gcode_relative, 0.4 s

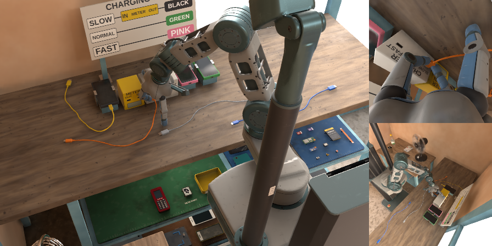R 574 204 53, 41 3 -91, -2 100 2, 9, tips 0 -13 156, 104 0 153, 0 15 157, -101 0 154. Base. Camera -488 534 1123, 62 -26 -74, -38 -92 0

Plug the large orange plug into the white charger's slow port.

G91 G1 X7.1 Y-0.6 Z-0.4 A0.0 B0.0 C0.0 S0.0
